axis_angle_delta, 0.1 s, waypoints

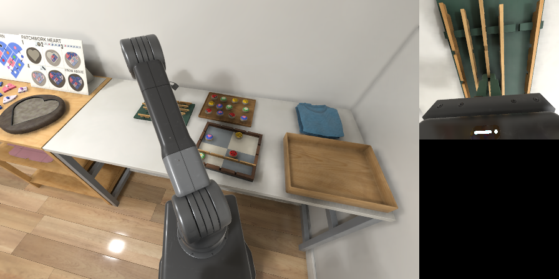R 722 166 848, 0 0 -100, -95 31 0, 5. Base. Camera -91 -6 1513, 63 -6 -77, -10 -100 0

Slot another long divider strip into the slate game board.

position: -0.1 -0.1 1.2; rotation: -0.84 -0.21 -0.50 0.1; gripper: 0.0
base: 0.1 0.0 0.0
